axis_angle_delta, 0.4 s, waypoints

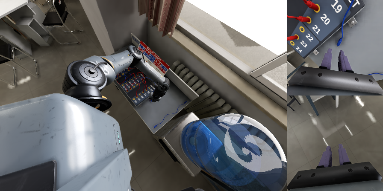R -278 33 820, -51 5 -86, -2 100 7, 24. L 329 314 871, -20 6 -98, 86 -47 -21, 24. Base. Head 74 69. Camera 175 54 1745, 10 35 -93, 96 -27 0

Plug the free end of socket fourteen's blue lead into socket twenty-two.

right position: 0.1 0.0 0.0
left position: 1.4 1.8 -4.8; rotation: -0.30 0.94 0.14 15.5
base: 0.0 0.0 0.0
